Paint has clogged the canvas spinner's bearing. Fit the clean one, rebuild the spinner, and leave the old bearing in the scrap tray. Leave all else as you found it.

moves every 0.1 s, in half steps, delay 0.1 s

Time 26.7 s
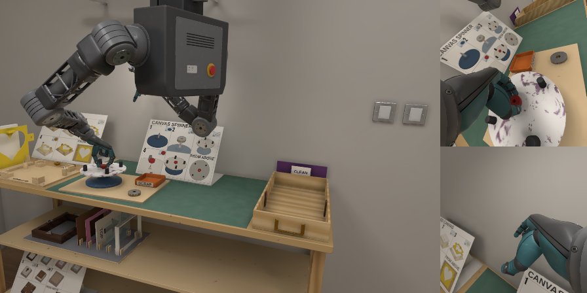C513 R390533659454585526506474596048t515503624i515590625m506544574r490540566e481559614 L368607592499600499415499448023t516471623i524434625m506432624r490458557e356533499

L504502501502414500500t501482494i499506498r500499499e514518436
L504502501502420500500t501483495m500507498
L504502501502422500500t502481494m500508497
L505502503502422500500t502478493i498508498m500510497
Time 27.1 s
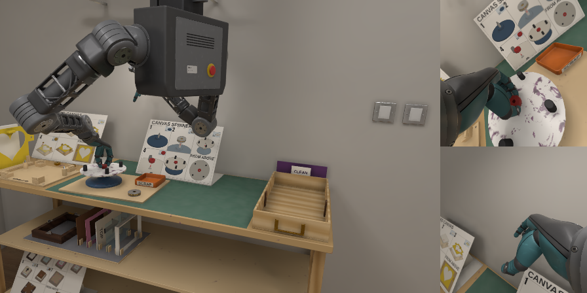C513 R391533659454585526506474596048t515503624i515590625m506544574r490540566e481559614 L369607592500600499465499406023t514471623i524434625m506432625r490457556e358536484

L503502504500418500500t503477492m500511496
L502502502500406500500t504475491i498510497m500513495
L500502502500396502500
L500502502498390502500
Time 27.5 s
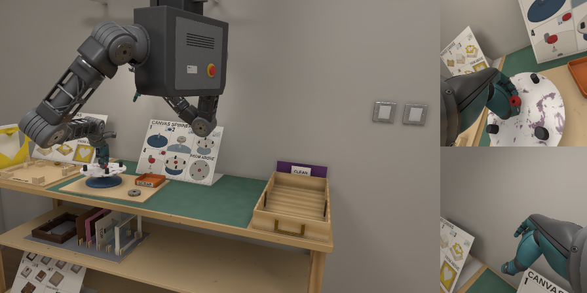C513 R391533659454585526506474596048t515503624i515590625m506544574r490540566e481559614 L369607592501600500536500407023t514470623i523434625m506431625r490457556e376550479

L500502500498388502500
L498502500498386502500t503477492m500513496e599544574
L498502498498386502500
L498502498496388501500
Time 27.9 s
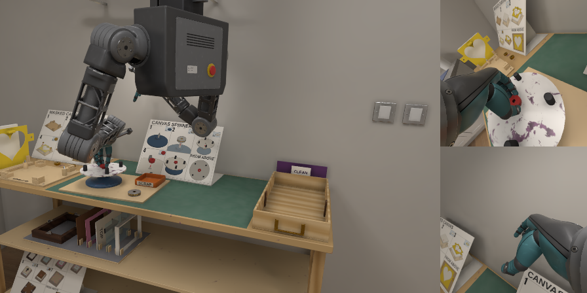C513 R391533659454585526506474596048t515503624i515590625m506544574r490540566e481559614 L369607593501600501593500462023t515471623i523434625m506432625r490457556e397560493

L500502498496392501500t502478493i499509498m499512496e558498605
L500502498496402501500e511482596
L500502498498420500500t501480494i499508498m500510497e483478575
L500502498498456500500t500482495
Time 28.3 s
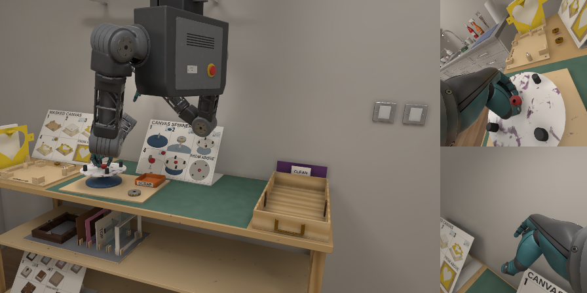C513 R391533659454585526506474596048t515503624i515590625m506544574r490540566e481559614 L369607593500600501593500536023t516471624i524434625m505432625r490457556e402558512

L501502496498486500500m500509497
L501502496t500482495i499507498
Lt500483495i499506498m500508497
Lt500489497i499504499m500506498
